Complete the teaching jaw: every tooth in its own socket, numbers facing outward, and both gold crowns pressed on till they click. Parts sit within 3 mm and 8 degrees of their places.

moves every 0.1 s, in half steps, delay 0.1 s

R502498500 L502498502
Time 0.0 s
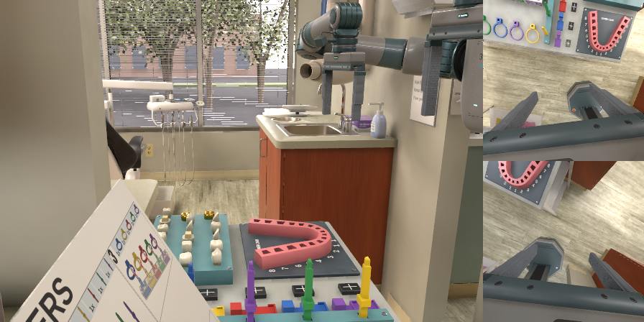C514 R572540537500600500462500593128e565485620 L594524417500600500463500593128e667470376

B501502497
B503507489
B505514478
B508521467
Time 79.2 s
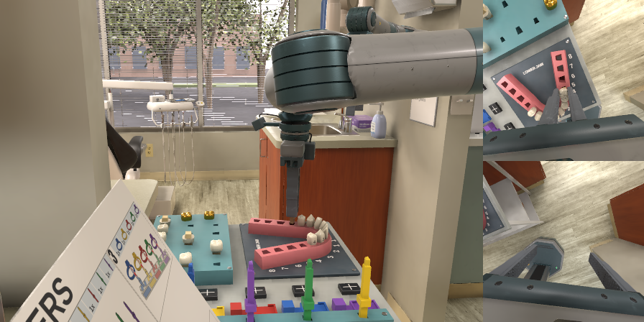C514 R589539561500600500543500590128e646485622 L532587471500600500522500598020e528504388

L500512498
L502512498
L502514500
L502514500
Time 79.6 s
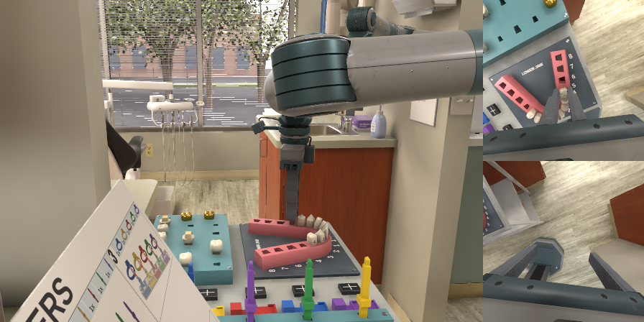C514 R589540561500600500543500590128e646485622 L532589471500600500522500597020e528505388

L502514500
L502512500
L502508500
hold
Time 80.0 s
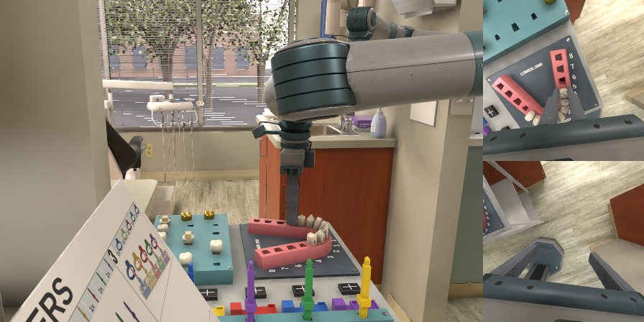C514 R589539560500600500543500590128e646485622 L532591471500600500522500598020e528507388

hold
L502502500500500500516
hold
hold
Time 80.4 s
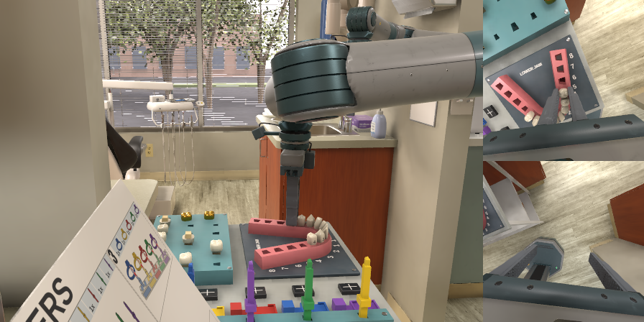C514 R589540561500600500543500590128e646485622 L532592471500600499522501598035e528507388

hold
L502496498502500500500
L502486498
L500474498e500484500
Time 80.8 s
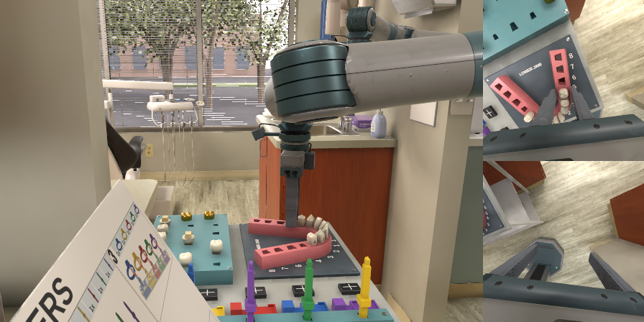C514 R589540561500600500543500590128e646485622 L532592471500600500522500598036e528507388

L496458498500506500500e498472500
L492450493498514500500
L475456480498528502500
L452468465498538502500
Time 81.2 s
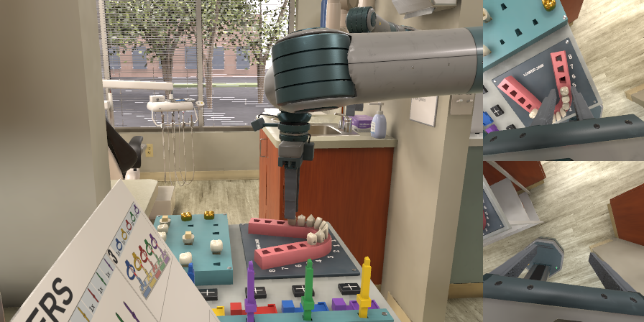C514 R589540561500600500543500590128e646485622 L531586471500600500527500596036e528504387

L426482445498546504500
L407492429498548504500
L395496421498548504500e518490449
L389498418498548504500e517488453
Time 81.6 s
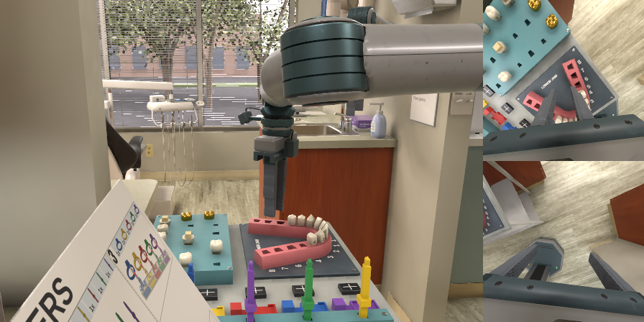C514 R589539561500600500543500590128e646485622 L519583462498600499550502586036e530501381

L389498420498550504500
L389498420496550506500
L389498418496550506500
L387498418496548506500
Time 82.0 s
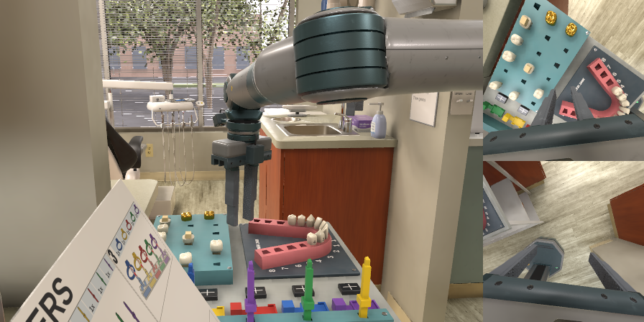C514 R589539560500600500543500590128e646485622 L500583449496600498573504569036e533499372

L387498418498548506500
L389498420498550506500
L391498420498550506500e500500498
L395498425496550506500e500500504
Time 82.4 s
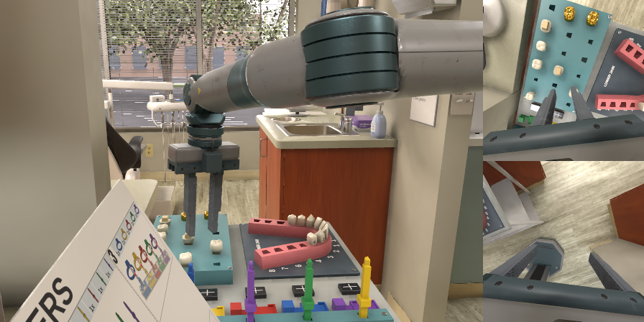C514 R589539560500600500543500590128e646485622 L481583435494600498589506546036e535500368

L406502433496550506500e495502512
L422510446496548506500
L446526462498542506500
L469540478498532506500
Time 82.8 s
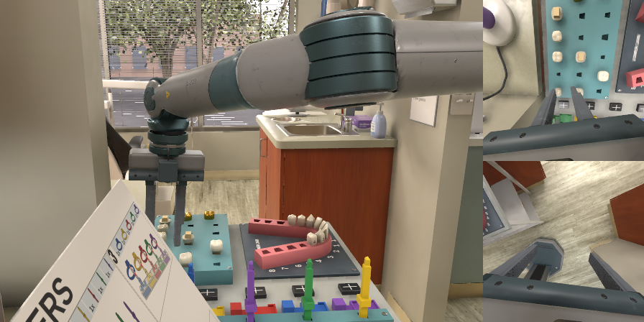C514 R589539560500600500543500590128e646485622 L465584424492600499598508519036e534500369

L487542489498520504500
L496534496
L500520500
hold
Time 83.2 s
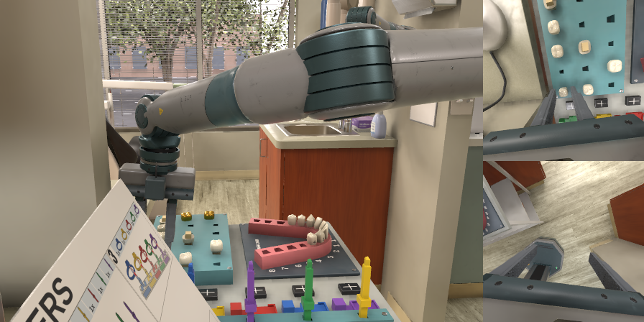C514 R589539560500600500543500590128e646485622 L462591422490600499599510507036e534503370

hold
hold
hold
L502498500500500500483
hold
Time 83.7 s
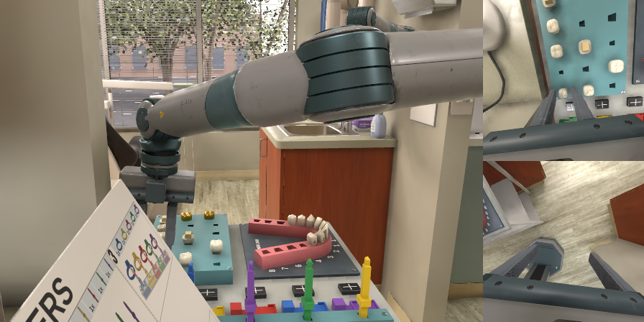C514 R589539560500600500543500590128e646485622 L462592422490599499599510507036e534504370

hold
hold
L504490500
L504478500
L504460502502502500500
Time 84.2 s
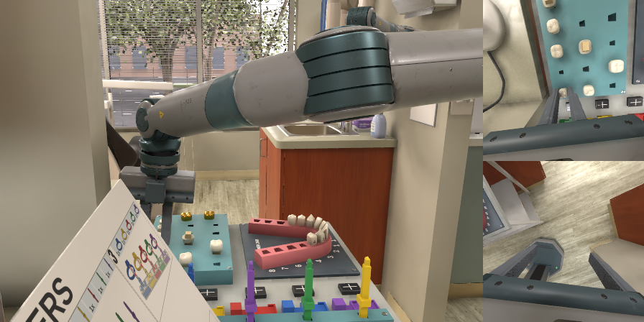C514 R589539560500600500543500590128e646485622 L462592422490599499599510507021e534504370

L504444502500508500500
L512436503500518500500
L524436508500530500500e507472484
L547450513500540500500e512476473
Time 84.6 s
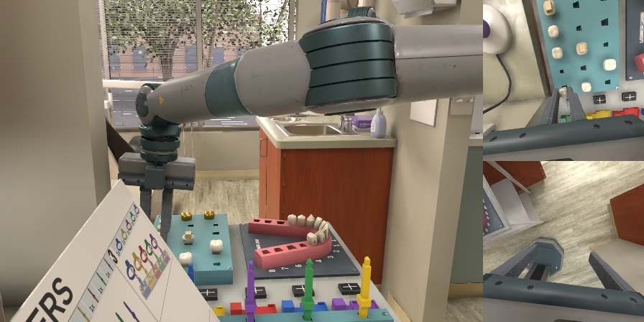C514 R589539560500600500543500590128e646485622 L463584423490599500599510503021e534501369

L575466521500546500500e518482465
L598482527500548500500e523488459
L616490532500550500500
L626494537500550500500
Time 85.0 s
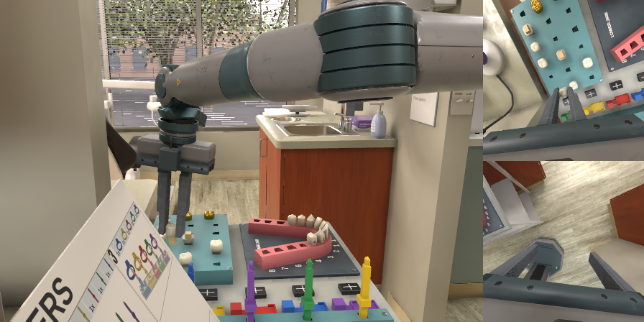C514 R589539560500600500543500590128e646485622 L473578425489599502597511479021e538498362

L632498537500550498500
L632498537500550498500
L632498537500550498500
L632498537500550498500
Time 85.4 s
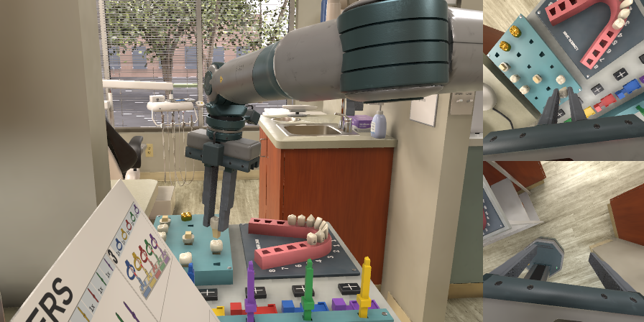C514 R589539560500600500543500590128e646485622 L493577431490599505587511452021e542497355

L632500537500550498500e509498491
L630500537500550496500
L626500537500550496500
L614504532500550498500
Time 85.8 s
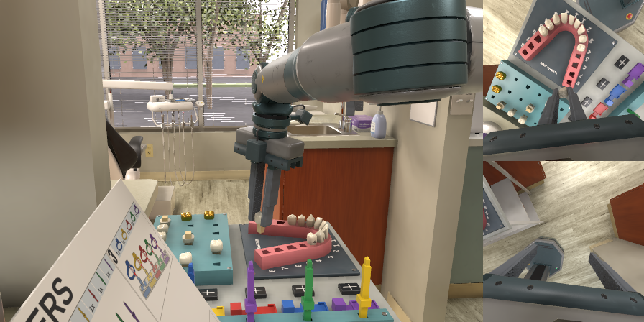C514 R589539560500600500543500590128e646485622 L515577437492599507570511429021e544497352

L596512527500550498500
L573524519500546498493
L547538513500538498500
L526544508502528498500
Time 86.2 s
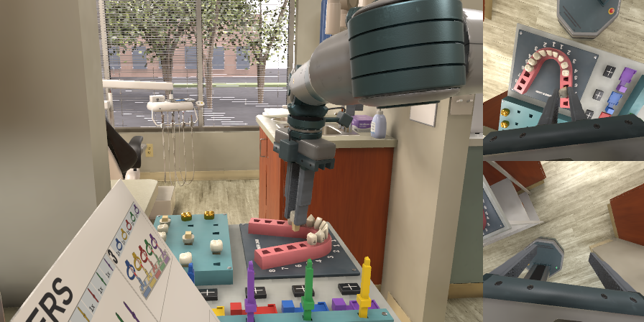C514 R589539560500600500543500590128e646485622 L531579442494599509547510412021e544498353

L512538503
L506526500
hold
L502504500
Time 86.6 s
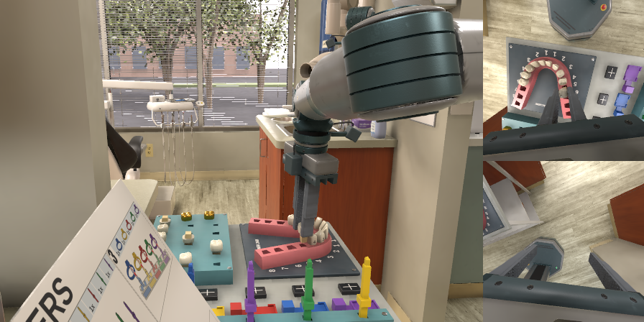C514 R589540560500600500543500590128e646485622 L534586443497599510536511407020e543501353

L502500500
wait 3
L502500500
L502502500
L502506500
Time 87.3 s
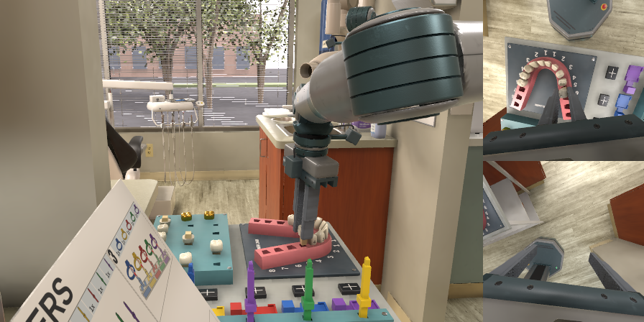C514 R589539560500600500543500590128e646485622 L534587443497599510536511407020e543502353

L502510500
L502512500
L502512500
L502512500
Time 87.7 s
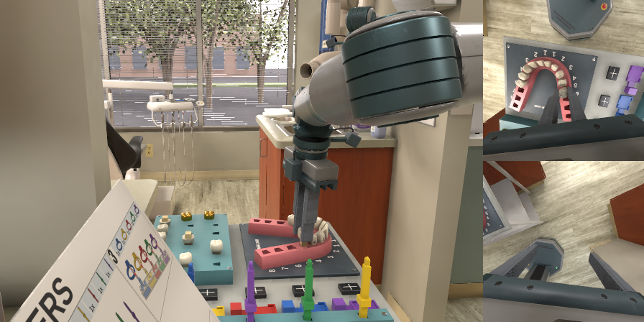C514 R589539560500600500543500590128e646485622 L534588443497599510536511407020e543503353

L502512500
L502514500
L502514500e496500506
hold
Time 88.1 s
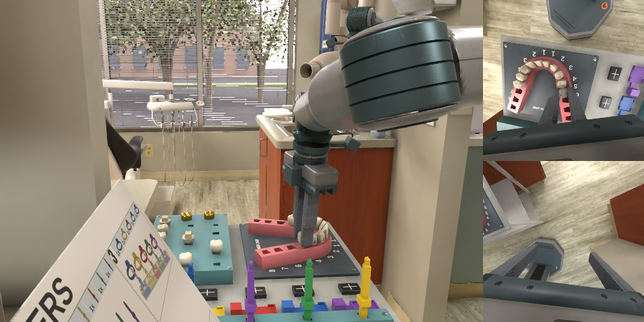C514 R589539560500600500543500590128e646485622 L534591443497599510536511407020e543504354

hold
hold
hold
L502500500500500500519
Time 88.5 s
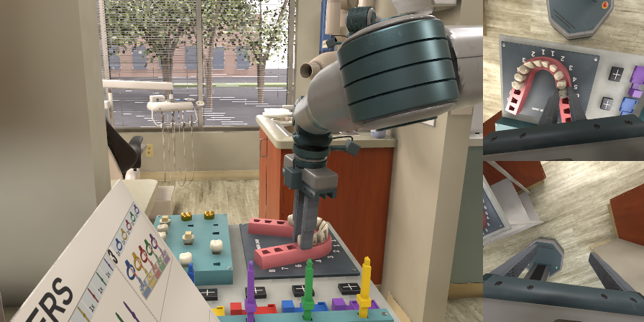C514 R589539560500600500543500590128e646485622 L534592443497599510536511407020e543503354

hold
hold
hold
L502494498
L502482500
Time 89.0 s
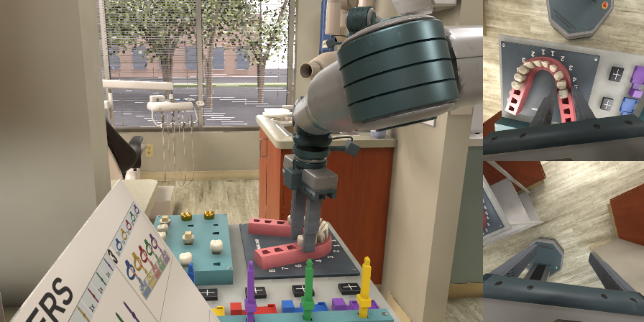C514 R589539560500600500543500590128e646485622 L534592443497599510536511407039e543503354

L500468500500498502500
L498454500498492500500
L488450499498482500500
L468458502498468498500
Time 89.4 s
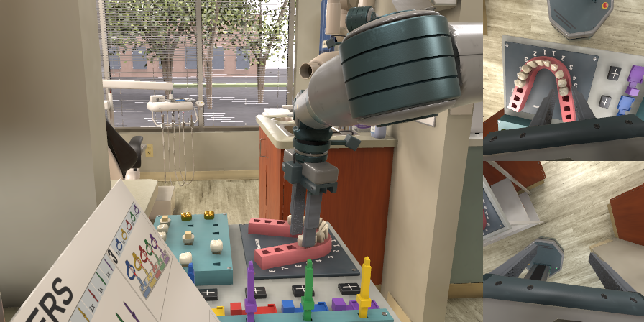C514 R589539560500600500543500590128e646485622 L534588443496599510537511408039e543502354

L448472502498460496500
L429484505498454496500
L417494506496452496500
L411496506496450498500
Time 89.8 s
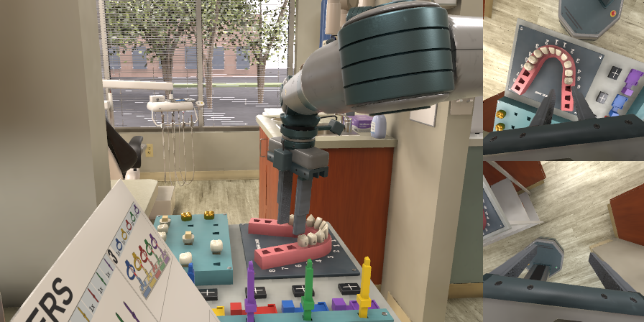C514 R589539560500600500543500590128e646485622 L526583443496600508555509417039e542500355

L411498506496450498500e475496540
L411498506498452498500e477494539
L411498506498452498500
L411498506498452498500
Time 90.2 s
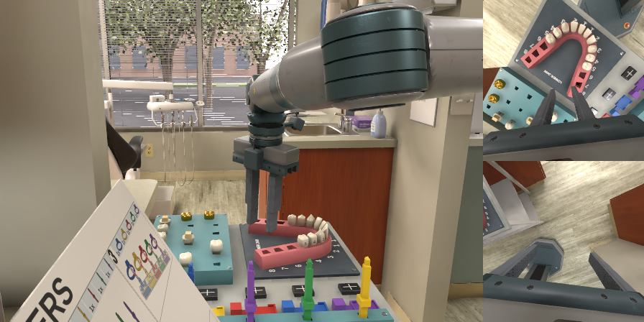C514 R589539560500600500543500590128e646485622 L511583445497600505577506436039e538499361

L411498506498450498500
L412498504498450498500
L411498506498452498500
L409496506496452498500
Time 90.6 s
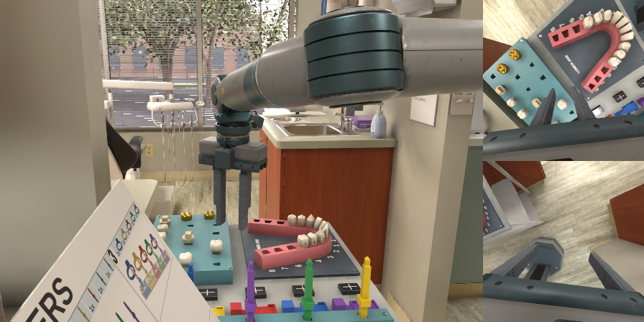C514 R589539560500600500543500590128e646485622 L496583445498600503592503461039e535500368

L413498506496452498500e473500564
L421504505496452500500
L436514504498454500500
L458530503498462500500
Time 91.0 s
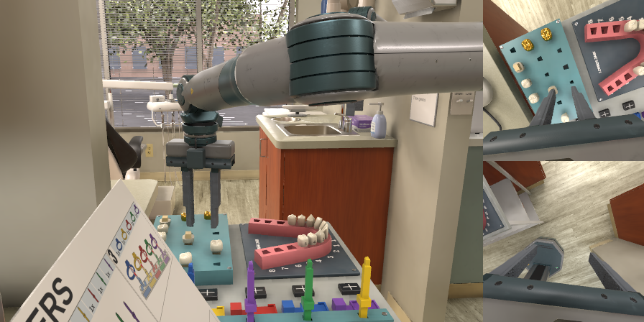C514 R589540560500600500543500590128e646485622 L481583446500600501599500487039e531500377

L476542500498470500500
L492540499
L498532498
hold
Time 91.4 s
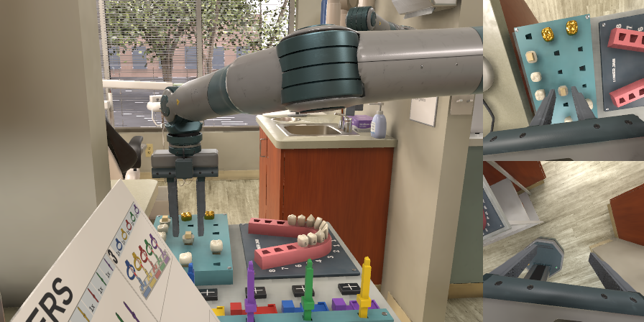C514 R589539560500600500543500590128e646485622 L475589447501600500600499507039e529503383

hold
hold
hold
L502498500500500500483
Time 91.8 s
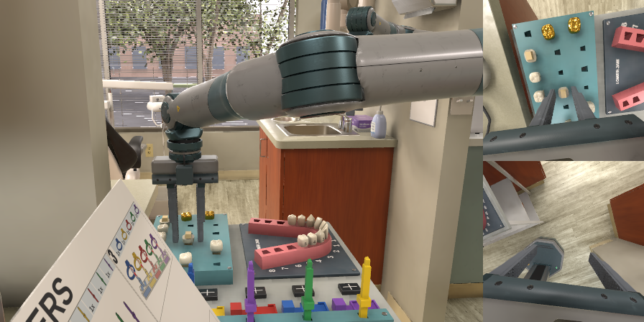C514 R589539560500600500543500590128e646485622 L475592447500600500600500507039e529505383

hold
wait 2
L502494500
L502482500
L502466500500498500500
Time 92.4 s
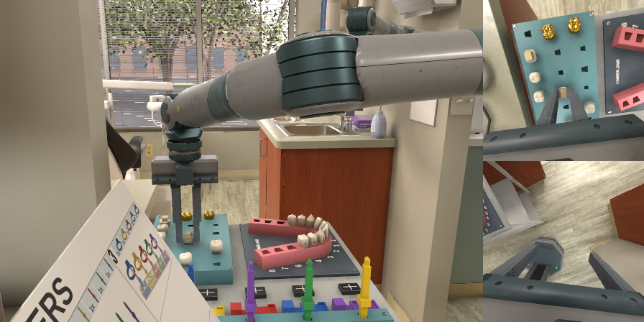C514 R589539560500600500543500590128e646485622 L475592447500600500600500507024e529505383

L504446500500492500500
L508436503500484500500e500468498
L520436507500474500500e498464498
L533448516500464500500
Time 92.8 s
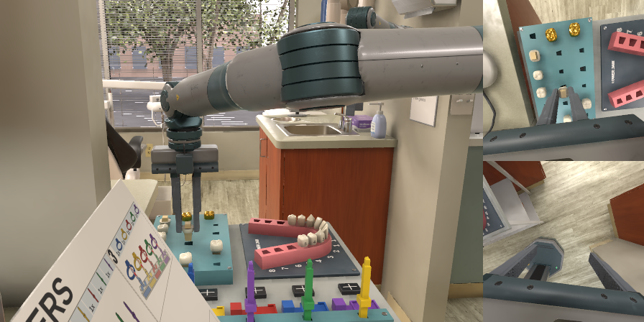C514 R589539560500600500543500590128e646485622 L475585447500600500599500511024e529501382

L554464526500456500500
L572478535500452500500
L583488540500450500500
L587494544500450498500
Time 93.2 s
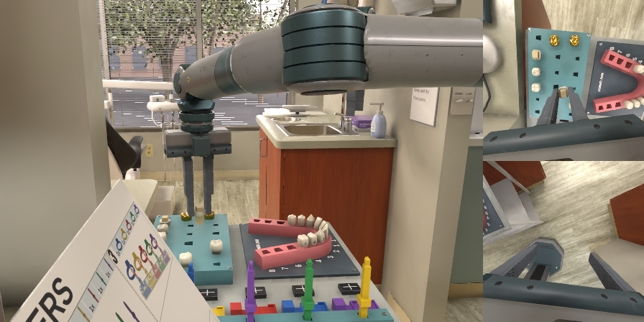C514 R589539560500600500543500590128e646485622 L483578451500600500594500534024e530497380

L589498544500450498500
L587498544500450498500
L589498544500450498500
L589498544500450498500e495494518
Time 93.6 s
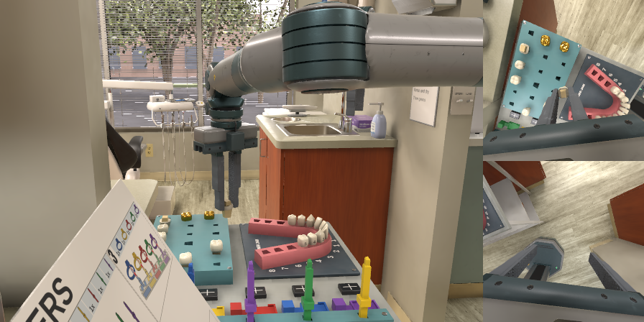C514 R589539560500600500543500590128e646485622 L497577458500600500581501559024e530497380

L589498542500450498500
L587498542500450498500
L587496542500450498500
L583500542500450500500
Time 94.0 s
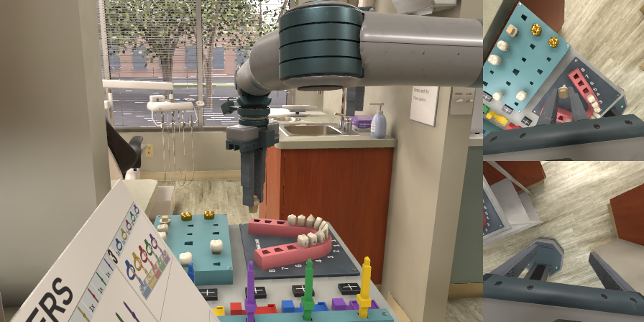C514 R589540561500600500543500590128e646485622 L511577465500600500560500580024e529496383

L572510535500450500500
L556522528500452500492
L539536517502460498500
L523542510502470498500
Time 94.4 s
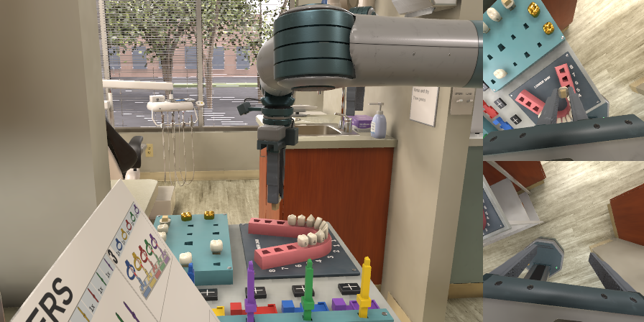C514 R589539561500600500543500590128e646485622 L523579472499600499535501594023e527497388

L510540503500482498504
L504530500500492500500
hold
hold
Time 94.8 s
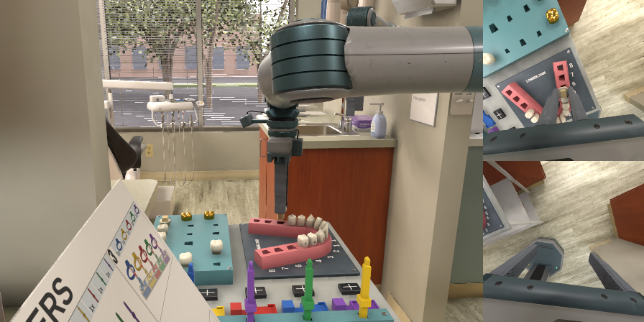C514 R589539560500600500543500590128e646485622 L526585473501600500522500598023e527501390

hold
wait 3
L502500498
L502502498
L502506498
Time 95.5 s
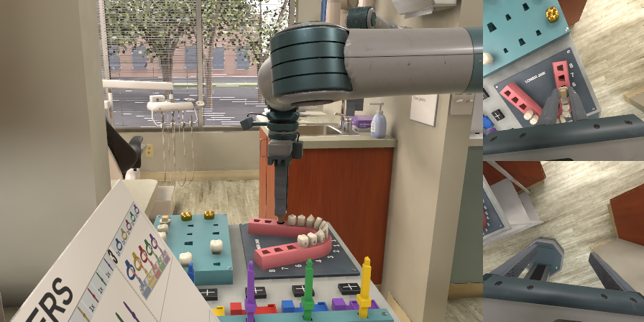C514 R589540561500600500543500590128e646485622 L526586473500600500522500598023e527501390

L502508498
L502512498
L502512498
L502514498
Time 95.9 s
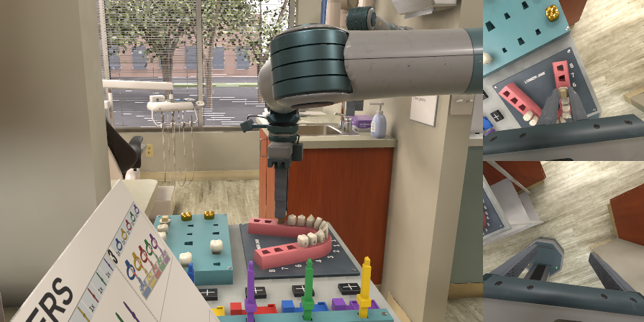C514 R589539561500600500543500590128e646485622 L526588473500600500522500598023e527502390

L502514500
L502514500
L502514500
L502510498
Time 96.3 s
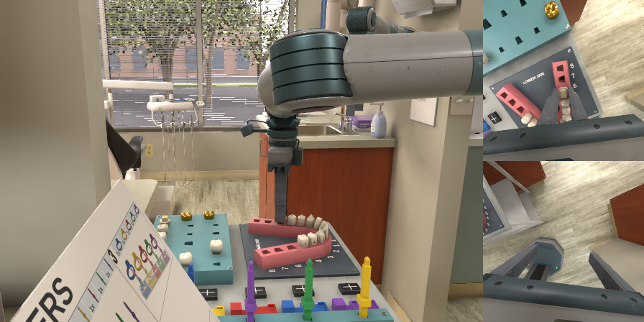C514 R589539561500600500543500590128e646485622 L526591473500600500522500598023e527504390

hold
hold
hold
hold
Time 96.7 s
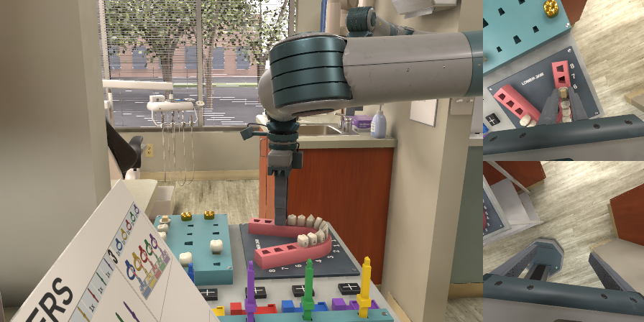C514 R589540561500600500543500590128e646485622 L526592473500600500522500598023e527505390

hold
L502498500500500500516
hold
hold
hold
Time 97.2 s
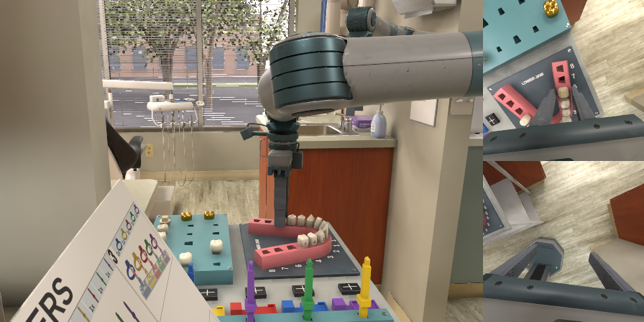C514 R589539561500600500543500590128e646485622 L526592473500600500522500598039e527505390

L500492498
L500480498
L498464498500504500500
L496452500500510500500
L482452499500522500500
